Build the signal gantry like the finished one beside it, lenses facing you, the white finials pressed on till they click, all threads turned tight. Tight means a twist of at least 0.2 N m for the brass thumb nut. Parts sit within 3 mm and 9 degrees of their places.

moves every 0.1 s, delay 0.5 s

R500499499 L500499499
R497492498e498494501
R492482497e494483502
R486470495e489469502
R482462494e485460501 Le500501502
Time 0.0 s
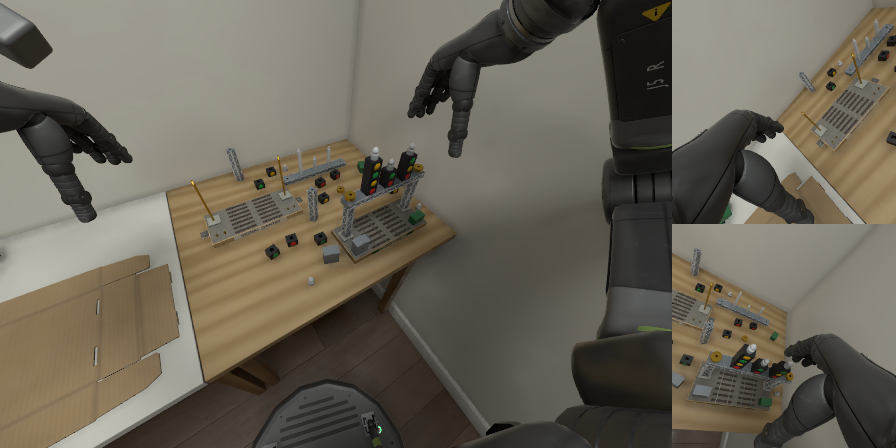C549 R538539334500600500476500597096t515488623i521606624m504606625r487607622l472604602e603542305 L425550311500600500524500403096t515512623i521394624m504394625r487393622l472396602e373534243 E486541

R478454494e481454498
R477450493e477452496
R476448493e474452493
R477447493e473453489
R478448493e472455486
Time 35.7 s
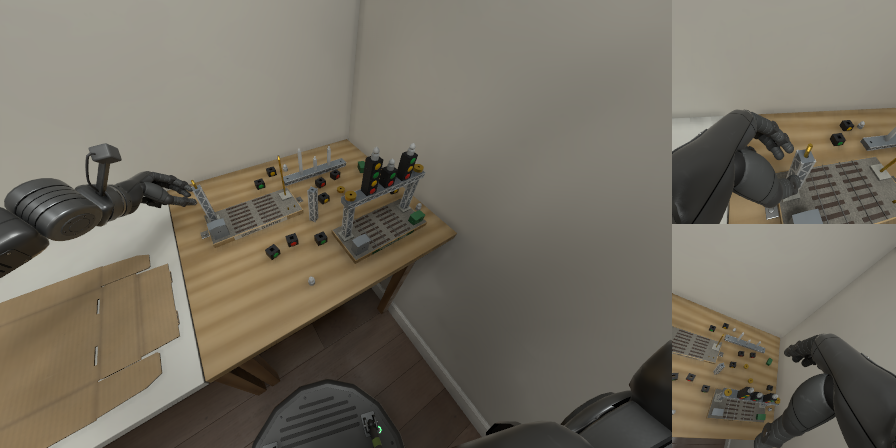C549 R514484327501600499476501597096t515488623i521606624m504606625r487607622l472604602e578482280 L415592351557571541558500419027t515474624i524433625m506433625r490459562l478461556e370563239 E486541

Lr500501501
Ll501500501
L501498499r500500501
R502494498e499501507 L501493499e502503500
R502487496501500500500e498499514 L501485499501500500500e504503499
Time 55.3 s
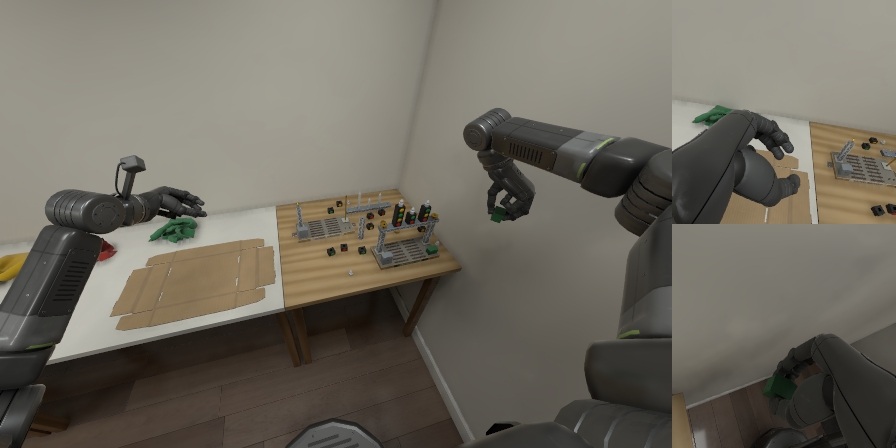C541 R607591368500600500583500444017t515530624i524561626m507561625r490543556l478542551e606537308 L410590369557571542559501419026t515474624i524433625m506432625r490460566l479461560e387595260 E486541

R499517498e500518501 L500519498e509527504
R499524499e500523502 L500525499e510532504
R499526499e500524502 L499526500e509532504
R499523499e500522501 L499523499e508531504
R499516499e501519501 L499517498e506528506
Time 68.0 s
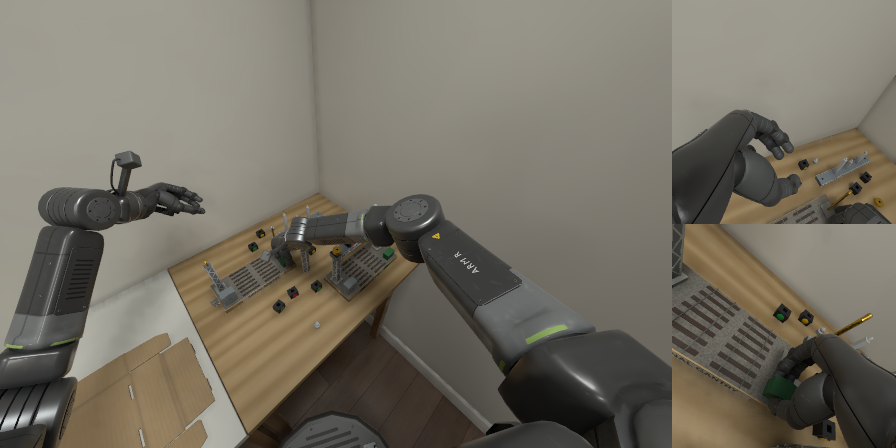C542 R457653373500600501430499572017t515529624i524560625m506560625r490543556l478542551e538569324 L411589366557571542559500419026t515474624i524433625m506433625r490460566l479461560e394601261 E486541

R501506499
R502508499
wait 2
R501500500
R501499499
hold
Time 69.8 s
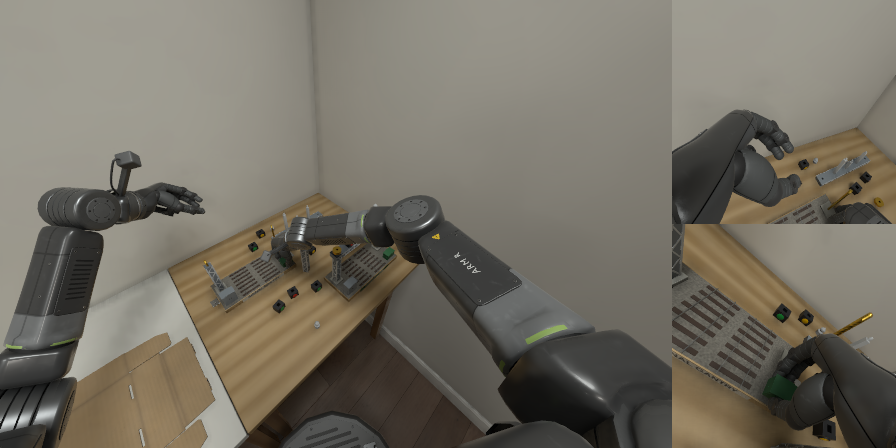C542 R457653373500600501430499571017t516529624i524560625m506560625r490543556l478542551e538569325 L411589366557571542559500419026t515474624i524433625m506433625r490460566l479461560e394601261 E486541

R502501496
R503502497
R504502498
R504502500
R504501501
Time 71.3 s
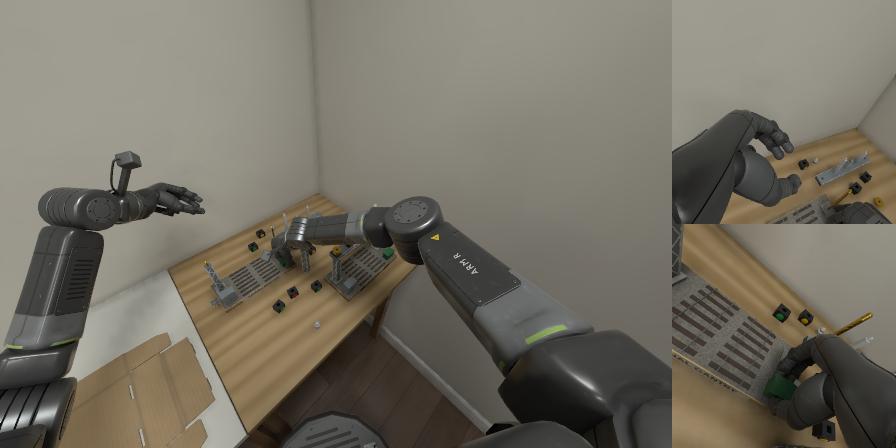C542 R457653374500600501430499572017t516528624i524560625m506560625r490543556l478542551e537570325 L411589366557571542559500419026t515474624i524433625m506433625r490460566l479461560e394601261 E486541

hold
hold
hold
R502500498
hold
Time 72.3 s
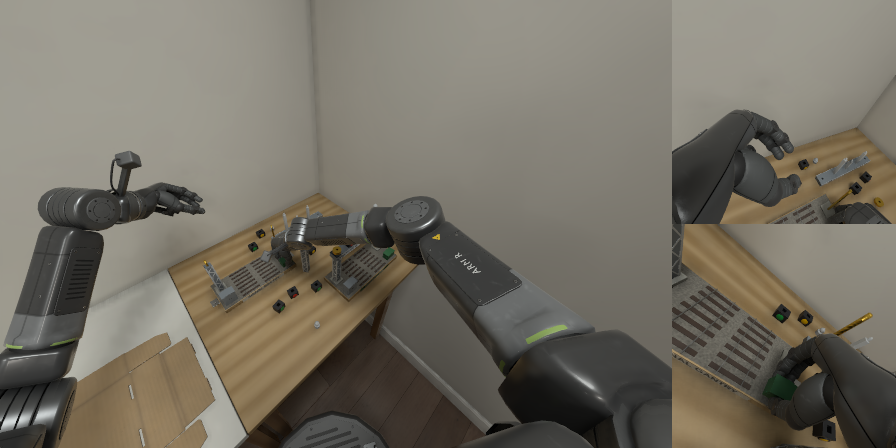C542 R457653373499600501430499572017t516529624i524560625m506561625r490543556l478542551e538570325 L411589366557571542559500419026t515474624i524433625m506433625r490460566l479461560e394601261 E486541

hold
hold
hold
R501500499500500499500
R501501498500501499500
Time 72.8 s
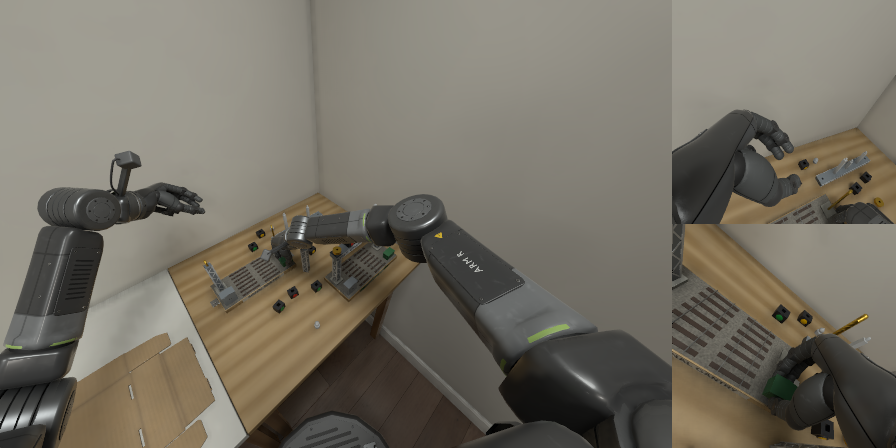C542 R457652373499600500430499572017t516529624i524560625m506561625r490543556l478542551e539569325 L411589366557571542559500419026t515474624i524433625m506433625r490460566l479461560e394601260 E486541

R501502498
R501504498
R501505499
R501505499
R501506499
R501499500
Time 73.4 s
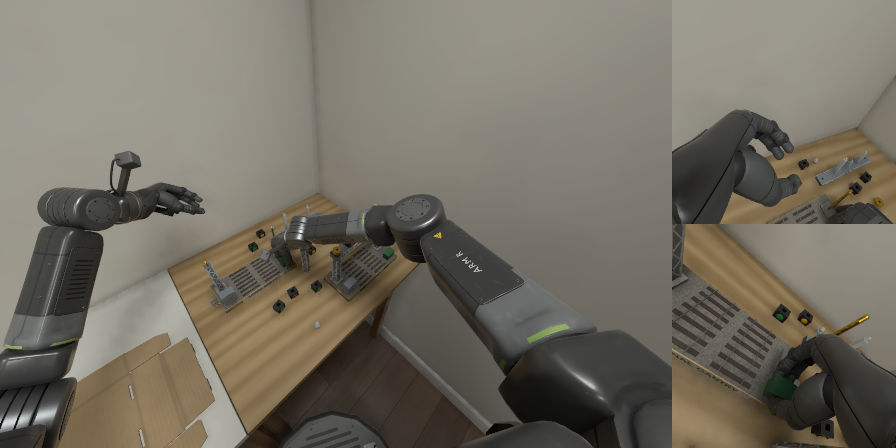C542 R457652372500600500431500572017t516529624i524560625m506561625r490543556l478542551e538569325 L411589366557571542559500419026t515474624i524433625m506433625r490460566l479461560e394601260 E486541

R501499499i497490496m500494498
hold
hold
hold
hold
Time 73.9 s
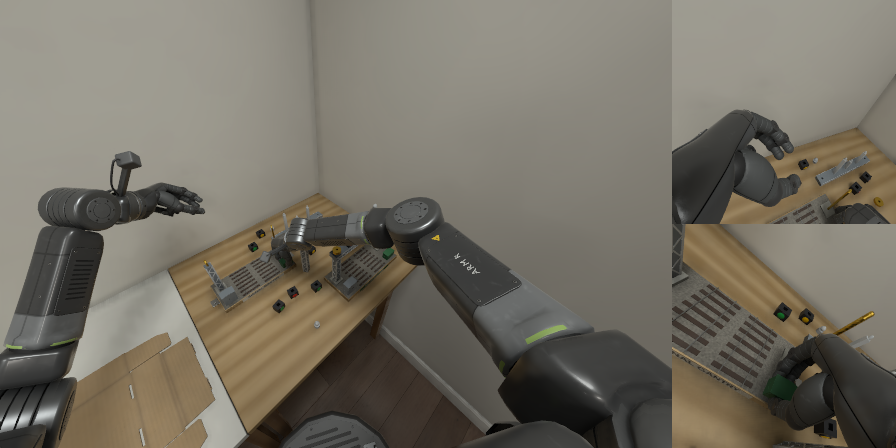C542 R457653373500600500431500572017t515528624i524560625m506560624r490543556l478542551e538570325 L411589366557571542559500419026t515474624i524433625m506433625r490460566l479461560e394601261 E486541

hold
hold
hold
R502502499
R502504499
R502506499t502521493i499490497
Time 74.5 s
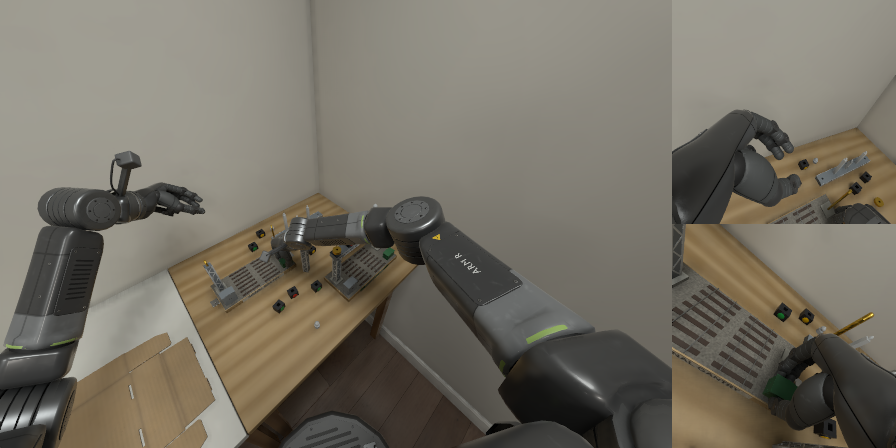C542 R457653373500600500431500572017t515529624i522560625m506561625r490543556l478542551e538570324 L411589366557571542559500419026t515474624i524433625m506433625r490460566l479461560e394601261 E486541

R501507499
R502507499
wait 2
R501507499
hold
R501507498
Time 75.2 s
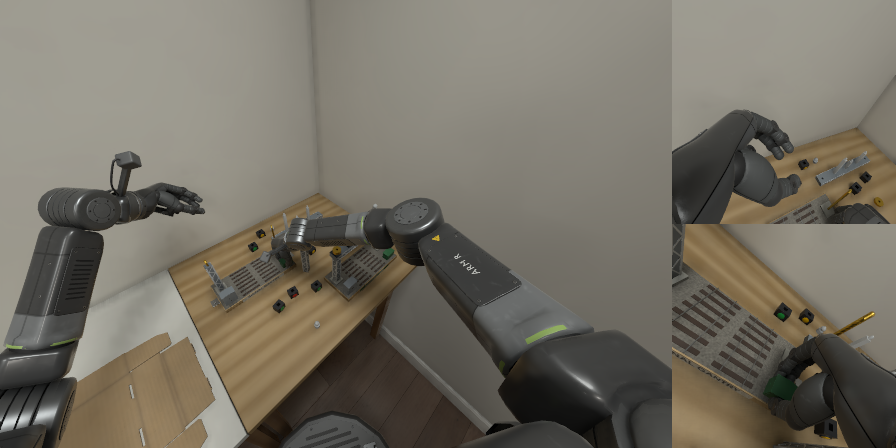C542 R457653373500600501431500572017t515529624i522560625m506560624r490543556l478542551e537571325 L411589366557571542559500419026t515474624i524433625m506433625r490460566l479461560e394601261 E486541

hold
R502507497
R503507497
R503507498
R504507499
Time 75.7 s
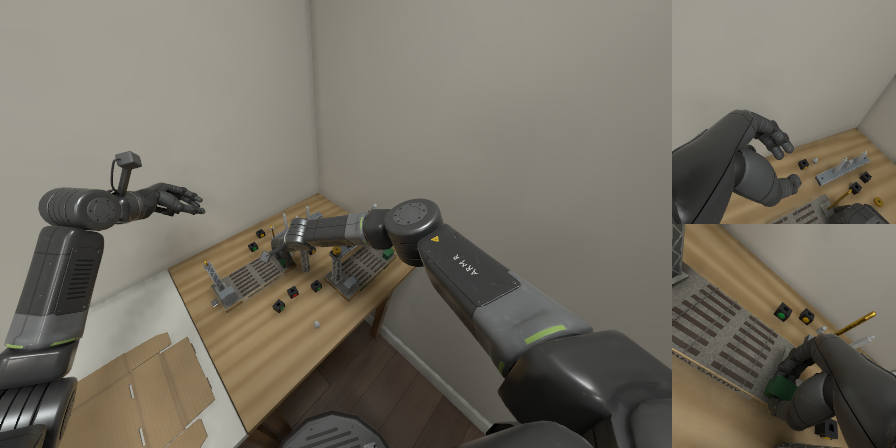C542 R456654373500600500431500572017t515528624i522560625m506560624r490543556l478542551e537571325 L411589367557571542559500419026t515474624i524433625m506433625r490460566l479461560e394601261 E486541

R503507500499500499500
R502507501
R501507501
R500507500
R500507498
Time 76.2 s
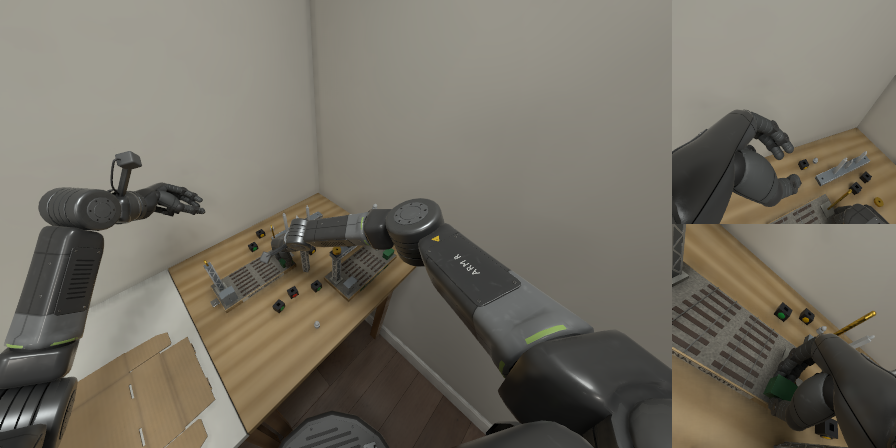C542 R457654373500600501431499572017t515528624i522560625m506560624r490543556l478542551e538571325 L411589366557571542559500419026t515474624i524433625m506433625r490460566l479461560e394601261 E486541

R501507495
R503505495t501520494
R504500495
R505500495i499487496m500490497
R504500497
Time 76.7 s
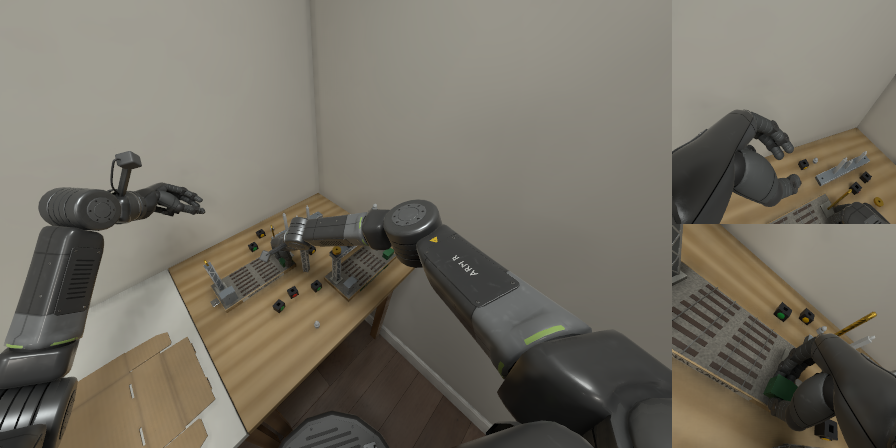C542 R456654374500600500431500572017t515528624i522560625m506560624r490543556l478542551e536571324 L411589367557571542559500419026t515474624i524433625m506433625r490460566l479461560e394601261 E486541

R501498499500500500500t501516495i498485495m499488495
R502498498
hold
R503499498
hold
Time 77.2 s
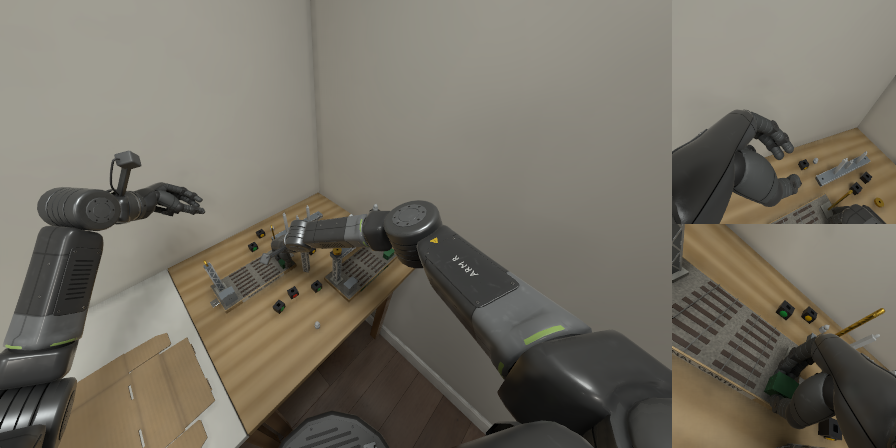C542 R457655372500600500431500572017t515532623i523564626m507564626r490543556l478542551e538571324 L411589366557571542559500419026t515474624i524433625m506433625r490460566l479461560e394601260 E486541

hold
Rt501516495i499486496
Rt501508498i500493498m500495498
R502498499t500499500i499500500m500500501
Ri499501500m500501500
R501498500t500498500i499501500m500501500
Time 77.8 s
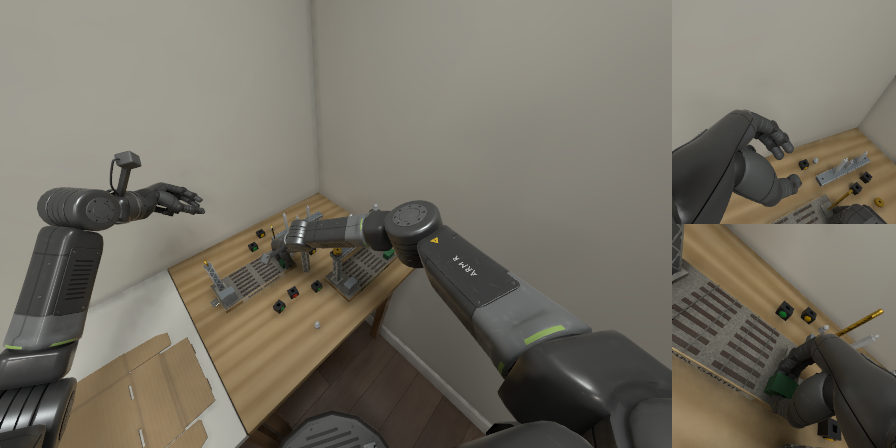C542 R457655372500600500431500572017t515531624i523563626m507563626r490543556l478542551e538571324 L411589366557571542559500419026t515474624i524433625m506433625r490460566l479461560e394601260 E486541

Rt500498500i500502500m500502499
R501497500t500497500i500503499m500503499
R501488499t500493500i500506499m500506499r500499502l500500502
R498477499500500500500t500495500i501505499r500498506l501498505
R486469496i501503500m500506500r500498504l500499503
R471466493m499507500r500497504l501498505
R459464490r500498504
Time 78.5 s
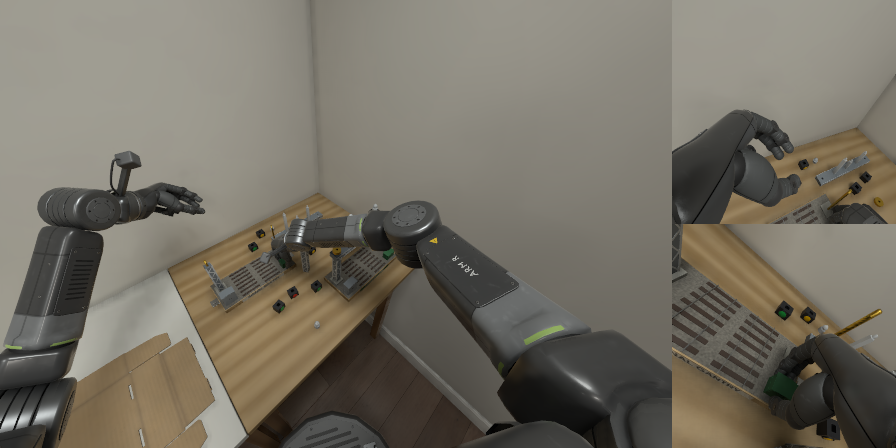C542 R457655373500600500431500572022t515529624i522566626m507566626r490543556l478542551e537572324 L411589366557571542559500419026t515474624i524433625m506433625r490460566l479461560e394601261 E486541

R458465487m500501500
R465457488m500498500l500500502e477491494
R475450492r500500502e487494496
R484451494m500498500e493496497
R488457495r500501501e492497497
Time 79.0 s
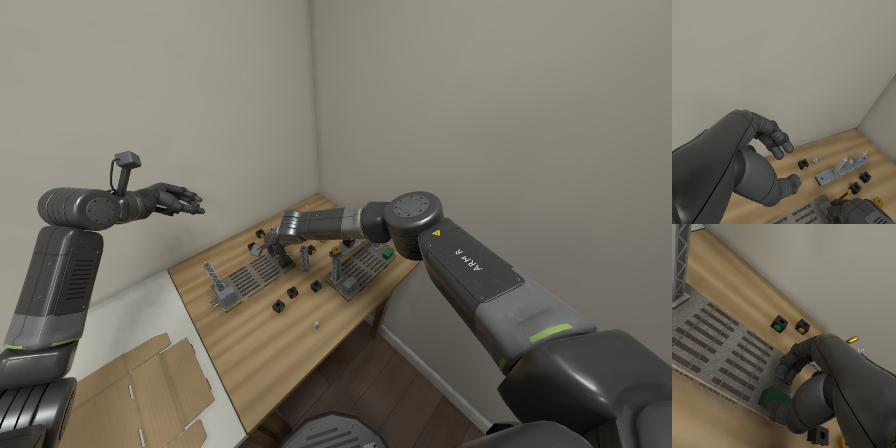C542 R451645372500600500431500572033t515523624i523571625m506571625r490541561l478540555e535566324 L411589366557571542559500419026t515474624i524433625m506433625r490460566l479461560e394601261 E486541

R493473497r500501501
hold
hold
hold
hold
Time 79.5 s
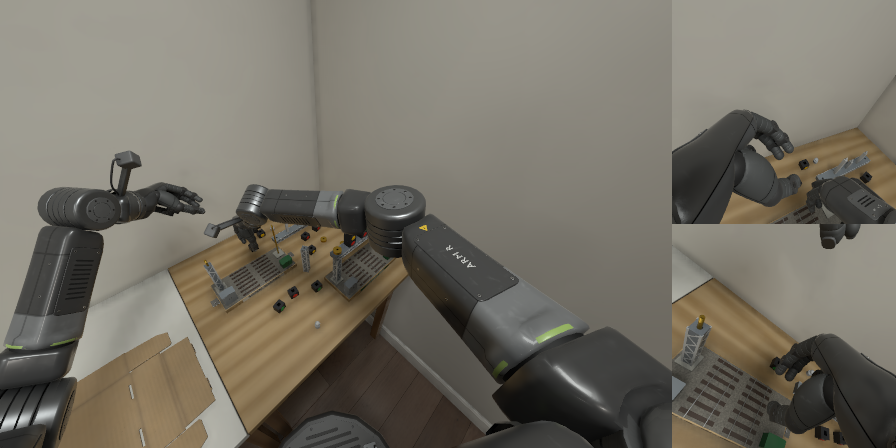C542 R435623367501600500431500572033t515523624i523571626m506571625r490539565l478539559e526562322 L412589366557571542559500419026t515474624i524433625m506433625r490460566l479461560e394601261 E486541

hold
hold
R501504499e499519498 L501504499e502507502
R501513499e498541498 L501513500e504518503
R502524499e497554497 L502523500e505527504
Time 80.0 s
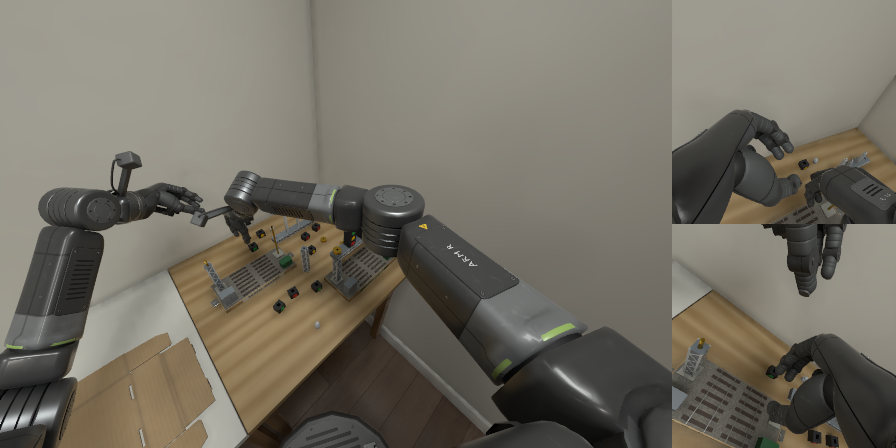C542 R433617366501600500431501572033t515523624i523571626m506571625r490540566l478539559e524561322 L411590366557571542559500419026t515474624i524433625m506433625r490460566l479461560e394601261 E486541

R501527500e496554496 L501526500e505530503
R501527499500500500500e495551495 L501526499e504530503
R501522499e495545496 L501522499500500500500e503527504
R501516499e494542496 L502516499e502525506
R501507499e493535496 L502507499e501519508
Re494521496 L501499498e501509506
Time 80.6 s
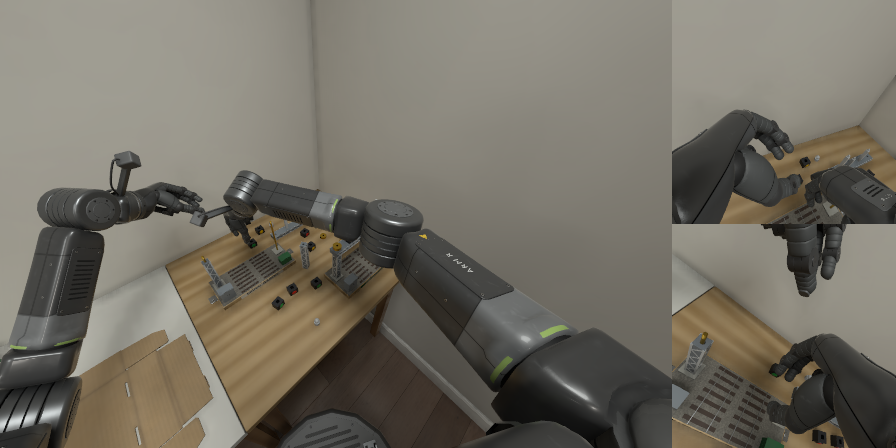C542 R433617365501600500431501572033t515523624i523571626m506571625r490540566l478539559e524570320 L412590365557571542559500419026t515474624i524433625m506433625r490460566l479461560e396602260 E486541

hold
L502497499
hold
R501500499
R502498500 Lt500503500i500497500m500497500
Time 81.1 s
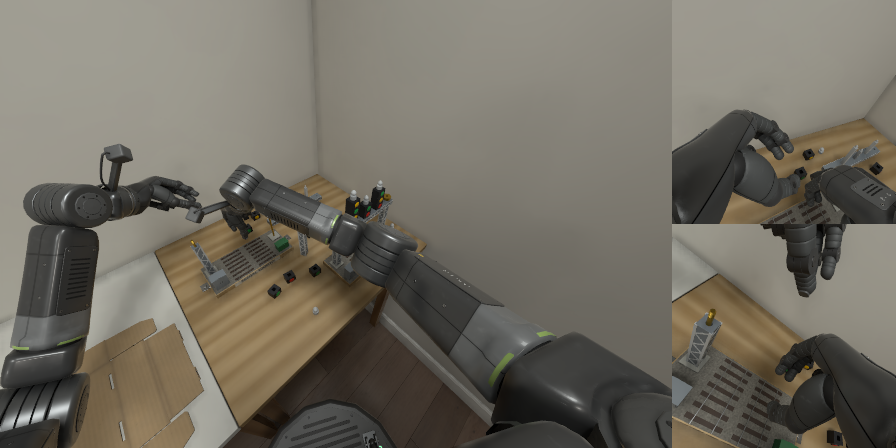C545 R434616361501600499431501572033t515523624i523571626m506571625r490540566l478539559e523581313 L413589361557571541559500419026t515474624i524433625m506433625r490460566l479461560e398604258 E486541

R504489500e503492504 Lt500508500i500493500m500493500
R508478501e509484510 Lt500507500
R516469502e517477515
R524465505e523478516
R532462507
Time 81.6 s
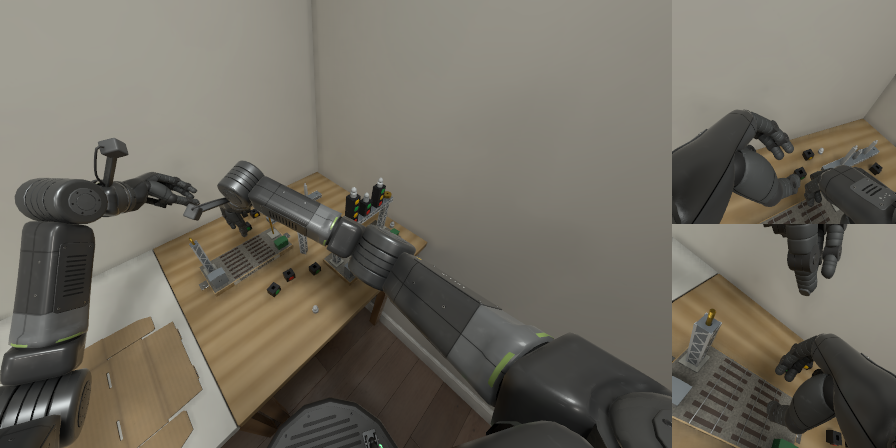C545 R434615361501600500431501572033t515523624i523571626m506571625r490540566l478539559e522582313 L413587360557571541558500419026t515474624i524433625m506433625r490460566l479461560e399603259 E486541

R537462508 L503500499
R539462508 L512502498500497500500
R540462509 L523505496500494500500
R541463509 L535509495500490501500
R541464509 L544511494500488501500
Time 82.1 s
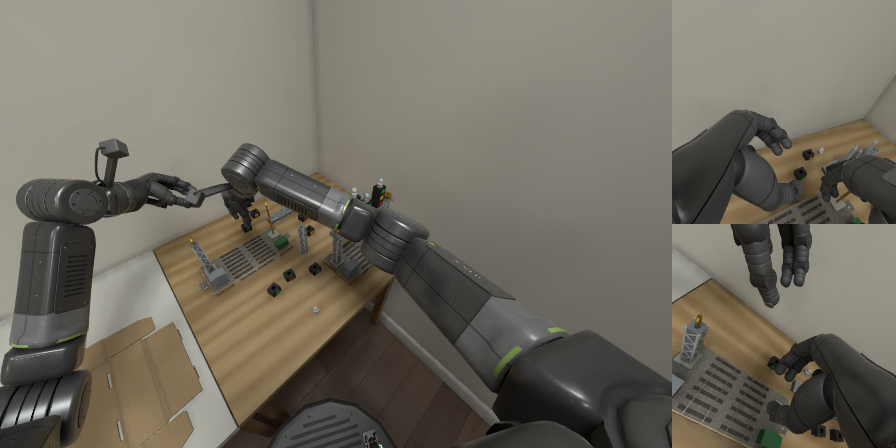C545 R440604362501600500431500572033t515523624i523571626m506571625r490540566l478539559e529574318 L413588360557571541558500419040t515481624i524426625m506426625r490460566l479461560e399603258 E486541

R541464509 L551514494500487500500
R540464509 L554515494500486500500
R541463509e525480503 L555516493500485500500e539516505
R540464508 L554518492500485500500e528509506
R537466508 L552522491500485500500e516502507
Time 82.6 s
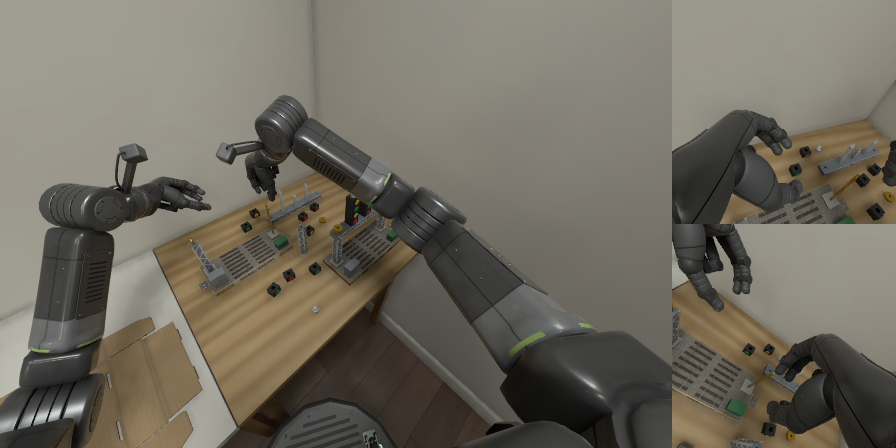C545 R459585367501600500431500572033t515523624i523571626m506571625r490540566l478539559e544568323 L421590359554571546565500424040t515481624i524426625m506426625r490460566l479461560e403607258 E486541

R531472506 L550527490500485500500e513499509
R518482504 L545530490500485500500e523503507
L541533492500485500500e534508503
L535533496500487500500e536509500
L528529501500489500500
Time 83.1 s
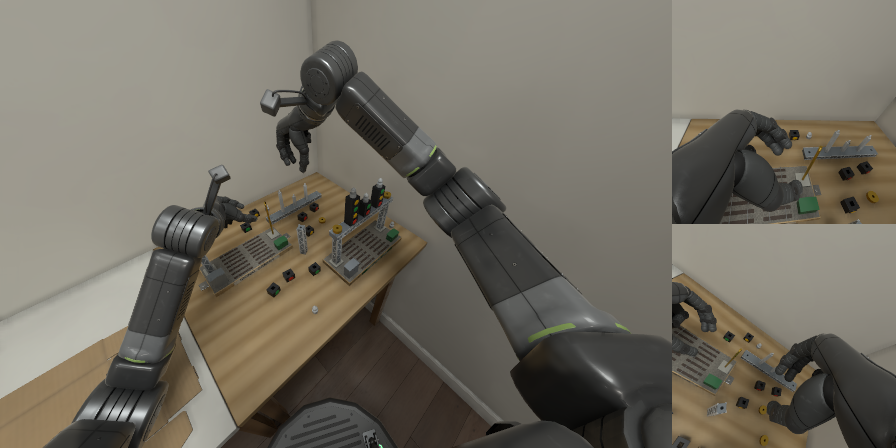C545 R479567372500600500431500572033t515523624i523571626m506571625r490540566l478539559e556559325 L446598357541571558582500442040t515481624i524426625m506426625r490460566l479461560e419616260 E486541

L517524505499493500500
L509518508
L503509506500499499500
L501502502
R500499498
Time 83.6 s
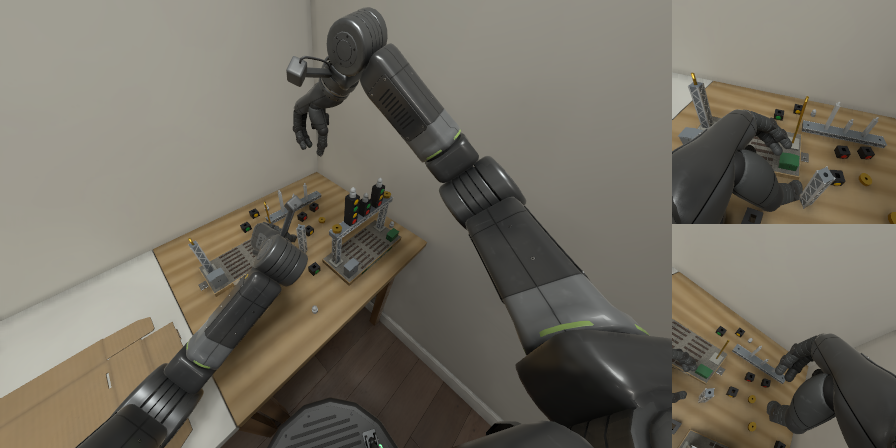C545 R487560374501600500431501572033t515523624i523571626m506571625r490540566l478539559e560555325 L468614354524571566594501465040t515481624i524426625m506426625r490460566l479461560e432618263 E486541

hold
hold
hold
R499499499
R498499499 L497499499
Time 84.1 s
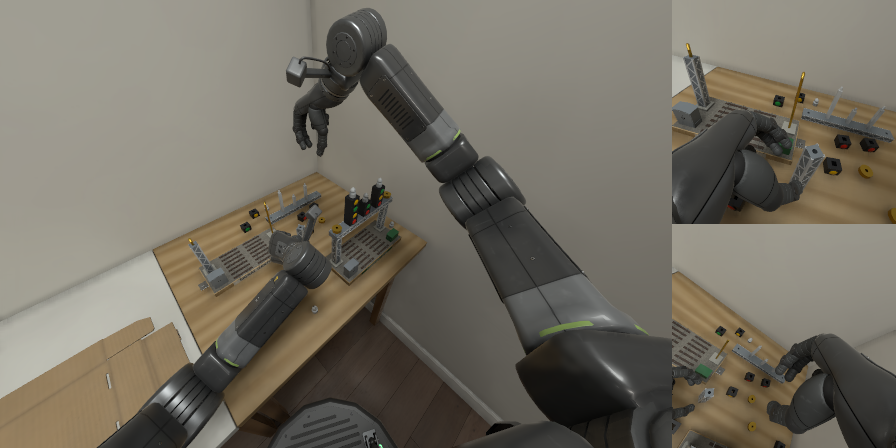C545 R487560374501600500431501572033t515523624i523571626m506571625r490540566l478539559e560555325 L473622357520571568596500472040t515481624i524426625m506426625r490460566l479461560e439619263 E486541

R497499499
L498500499
hold
hold
hold
L502504505500498500500t500494500i500504500m500504500
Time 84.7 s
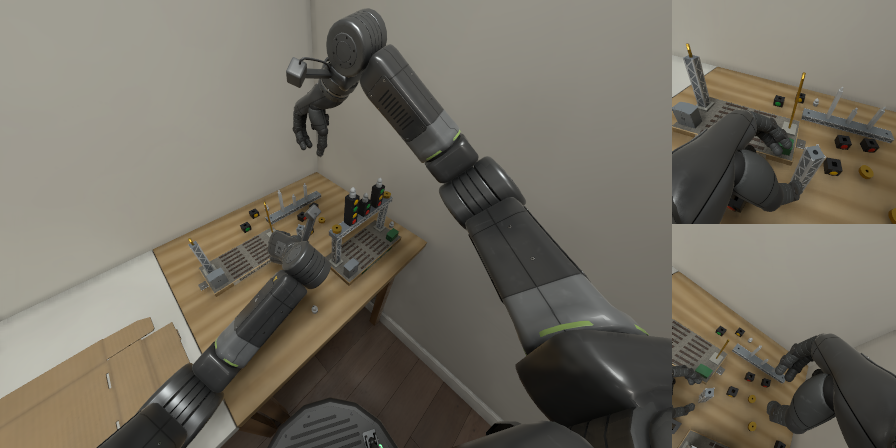C545 R487560374501600500431501572033t515523624i523571626m506571625r490540566l478539559e560555325 L473622357520571568596500472040t515481624i524426625m506426625r490460566l479461560e439619263 E486541

L505509512500497500500m500505500e504493511
L506513515t500494500i500504500m500505500e500489516
L505513514501498500500t500495500i500504500m500505500e496488516
L503510510t500496500i500504500m500505500e497490511
L502506506500500500500t500496500i500504500m500505500e498492508
L500502502t500495500i500504500m500505500
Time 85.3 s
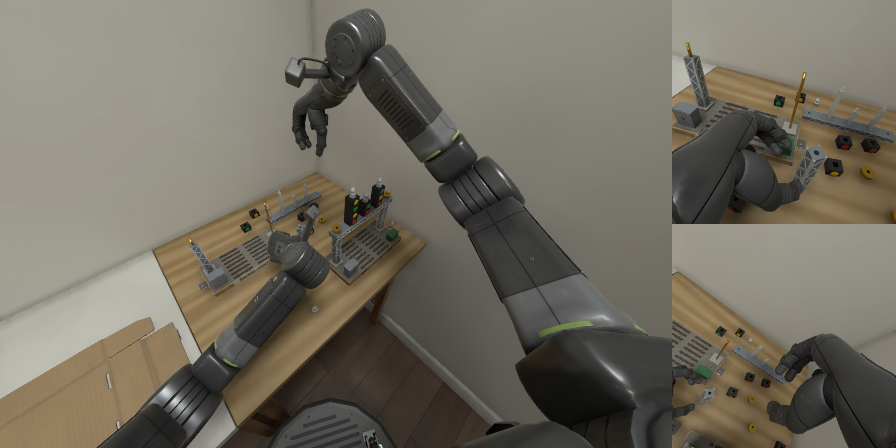C545 R487560374501600500431501572033t515523624i523571626m506571625r490540566l478539559e559555325 L473623357520571568596500473038t515480625i524426625m506426625r490460566l479461560e439619263 E486541

Li500504500m500505500
Lt500495500i500504500m500505500
Lt500500499i500504500m501500500
Li500504500
L500499499t500494499i500501500m500503499
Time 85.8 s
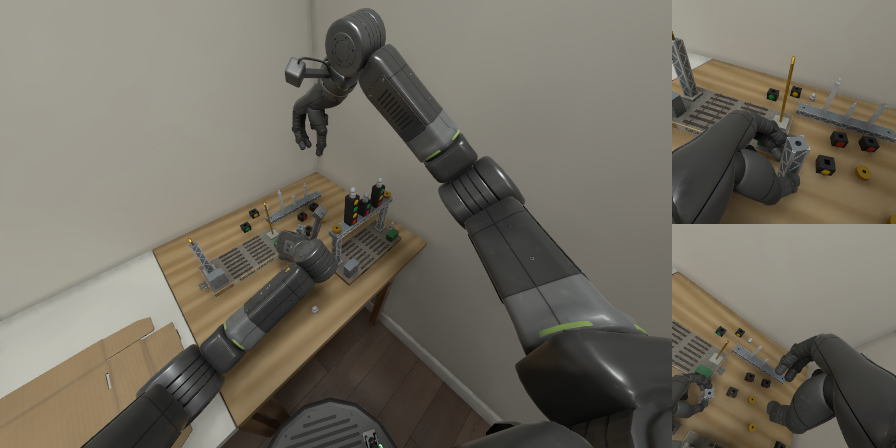C545 R487560374501600500431501572033t515523624i523571626m506571625r490540566l478539559e559555325 L475629364517571569597500475023t515472625i524433625m506435625r490460566l479461560e439614269 E486541

Lt501485496i499503498m499508497r500500498l500500498
Lt502478493i498507497m499511496r500500497l500500497
Lt502478492i498510497m499511495
L500493499r500500497l501500497
L500483499i499510497r500500497
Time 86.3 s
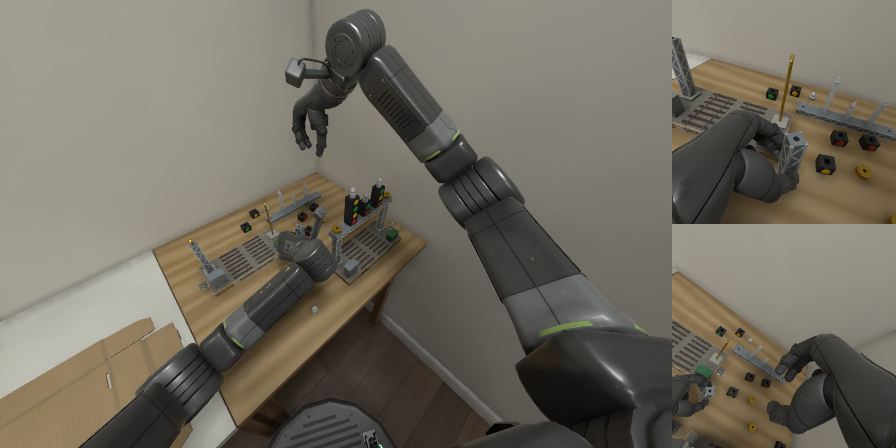C545 R487560374501600500431501572033t515523624i523571626m506571625r490540566l478539559e559555325 L475630364518571568597500475016t515470624i524438625m507438626r490460566l479461560e438614269 E486541

L498470500501502500500m500511495l501499498
L494461502501507500500r500500497l500500498e486490510
L489455504500511501500e478486511
L485450506500514501500r500500497l500500498e475482512
L483448508500514501500e474480512
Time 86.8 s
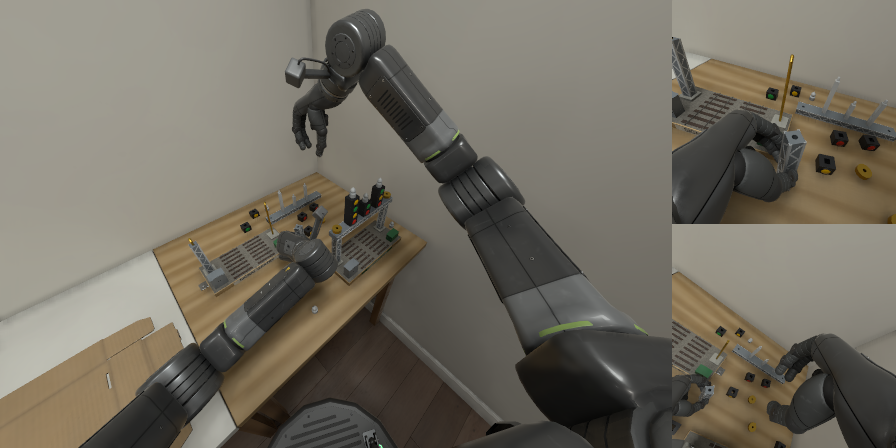C545 R487560374501600500431501572033t515523624i523571626m506571625r490540566l478539559e559555325 L475629364517571568597500475013t515466624i523438625m506439625r490460563l479461557e439614270 E486541

L480449509500514501500e474479512
L474453512501515501500r499499499l500499499e471478510
L468461516501515500500
L461468519501514500500
L460474520500513501500r500499499l500499499
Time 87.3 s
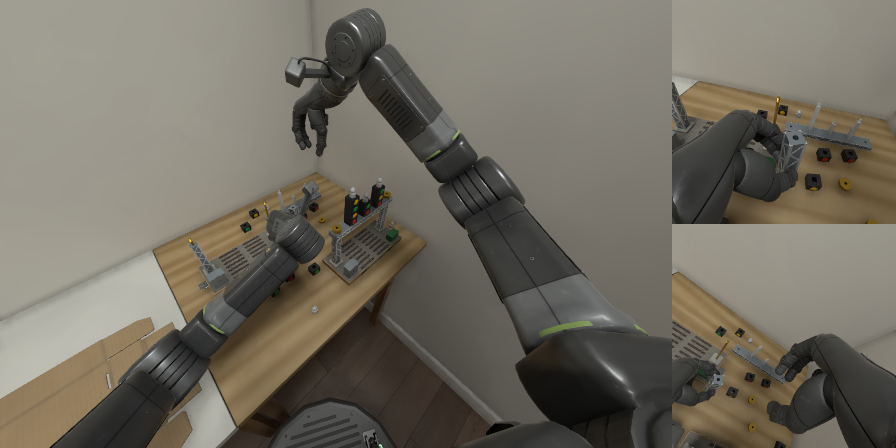C545 R487560374501600500431501572033t515523624i523571626m506571625r490540566l478539559e559555325 L472610366526571566593501462013t515467624i524439625m506439625r491460559l479461553e431608274 E486541

L466483516500511501500
L479493510501509500500
L490502504501506500500r500498499
L497510501
L500511499
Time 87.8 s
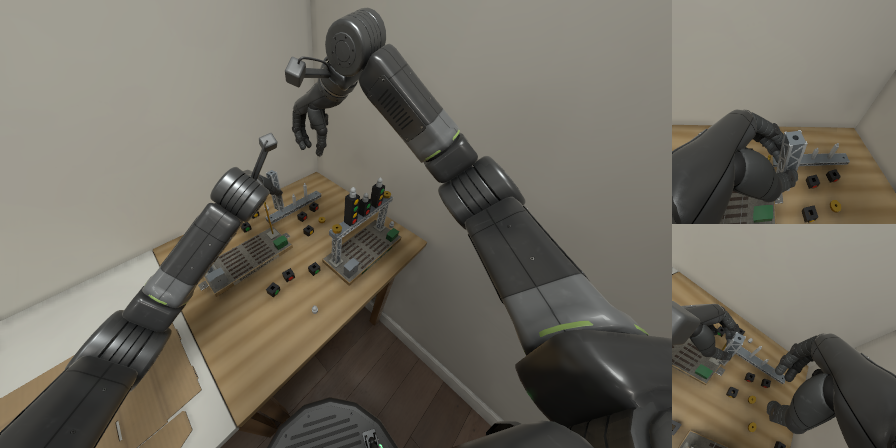C545 R487560374501600500431501572033t515523624i523571626m506571625r490540566l478539559e560555325 L459588373541571557580502440013t515467624i524439625m506439625r490459557l479459552e417597278 E486541

L500506499500500500500
L500500499
hold
hold
hold
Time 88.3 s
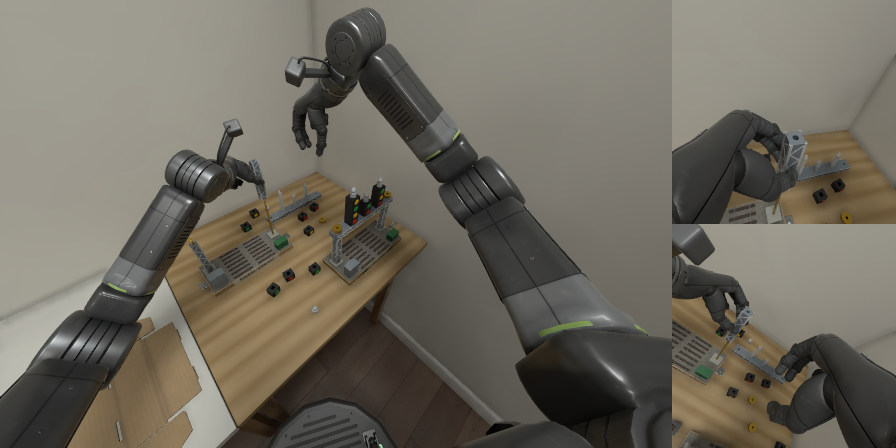C545 R487560374501600500431501572033t515523624i523571626m506571625r490540566l478539559e560555325 L449586378548571551571503430013t515467624i524439625m506439625r490457556l478459551e410594276 E486541

hold
hold
L501498498
hold
L501499499
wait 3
L501500498501500501500
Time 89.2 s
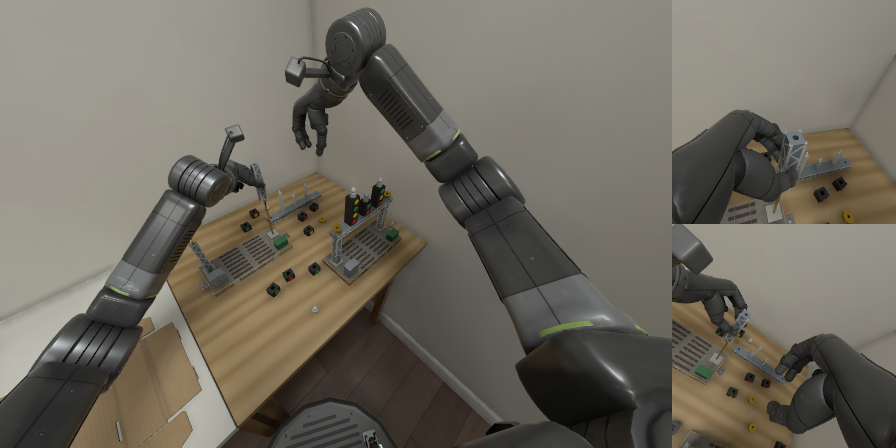C545 R487560374501600500431501572033t515523624i523571626m506571625r490540566l478539559e560555325 L449588378548571551571503430013t515467624i524439625m506439625r490457556l478459551e410595276 E486541

L501502498502500501500
L500504499
L500505499
L500505499
L500506499
hold
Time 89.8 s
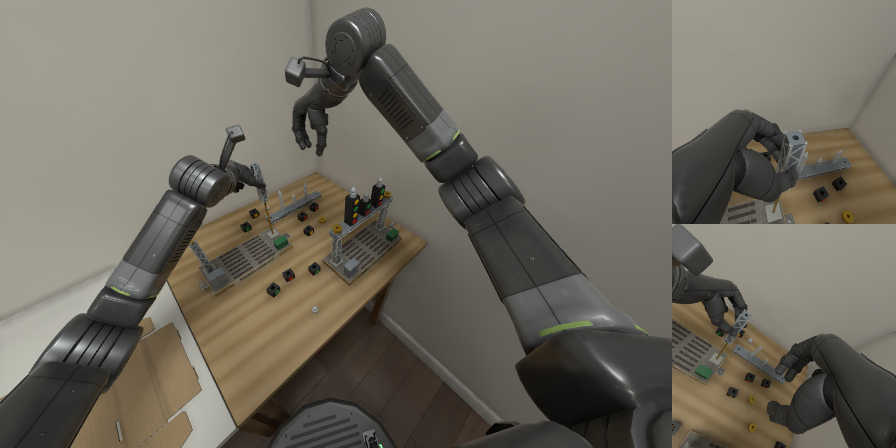C545 R487560374501600500431501572033t515523624i523571626m506571625r490540566l478539559e560555325 L449588378548571552571504430013t515467624i524439625m506439625r490457556l478459551e410595276 E486541

L500499500500500500500
Lt501480493
hold
hold
hold
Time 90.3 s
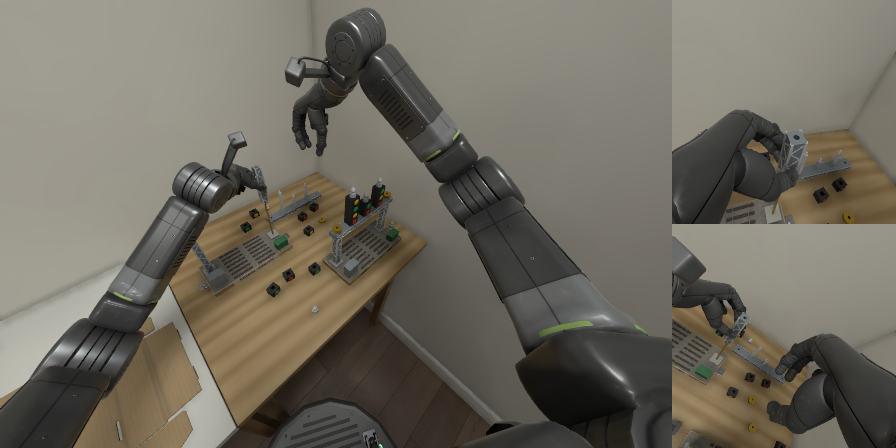C545 R487560374501600500431501572033t515523624i523571626m506571625r490540566l478539559e560555325 L450590378547570553571505430012t515466624i524439625m506439625r490457556l478459551e410597275 E486541

hold
L499497499499499500500
L499495499
L500495499
hold
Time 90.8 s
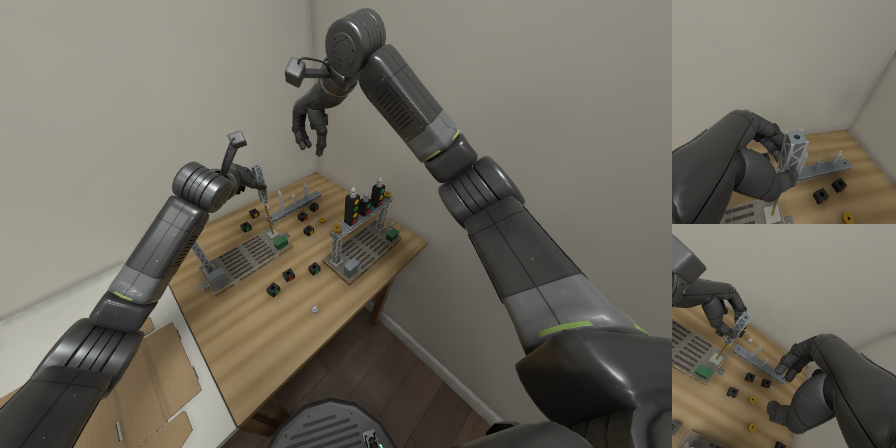C545 R487560374501600500431501572033t515523624i523571626m506571625r490540566l478539559e560555325 L450590378548570553571505429013t515467624i524439625m506439625r490457556l478459551e410597275 E486541

hold
hold
hold
hold
L500499499501501500500
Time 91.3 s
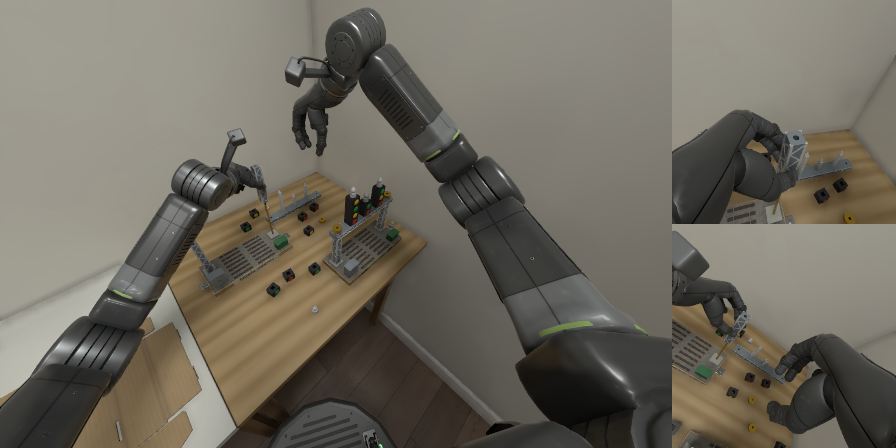C545 R487560374501600500431501572033t515523624i523571626m506571625r490540566l478539559e560555325 L449589378547571553571505430013t515467624i524439625m506439625r490457556l478459551e410596275 E486541

L500501498
L499503498
L499504499
L500505499
L500505499
L500503499
L500500499
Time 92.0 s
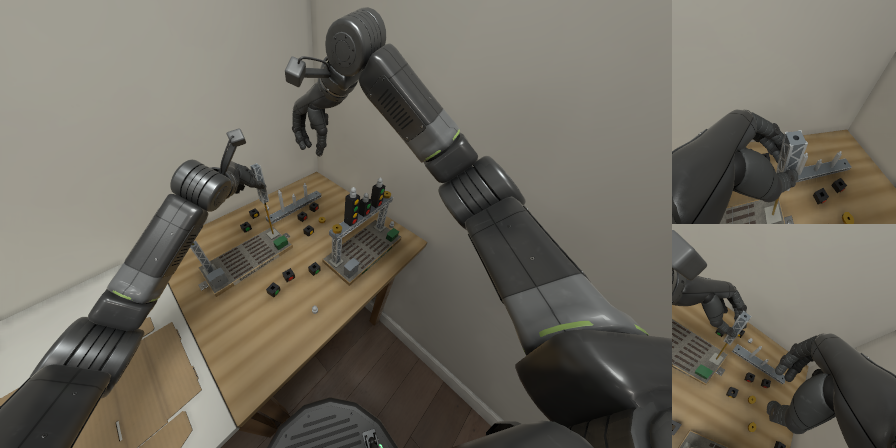C545 R487560374501600500431501572033t515523624i523571626m506571625r490540566l478539559e560555325 L449589378547570553571505429013t515467624i524439625m506439625r490457556l478459551e410596275 E486541

hold
hold
L500514499i498510496
L500529499
L500537499
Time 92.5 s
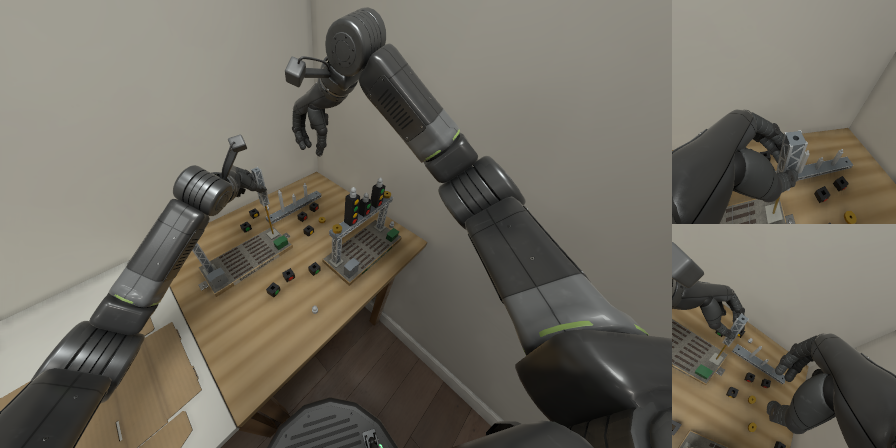C545 R487560374501600500431501572033t515523624i523571626m506571625r490540566l478539559e560555325 L449591378548570553571505429013t515467624i524439625m506439625r490457556l478459551e410598274 E486541

L500532499
L500528498e500509491
L500522499
L500516499
L500512498
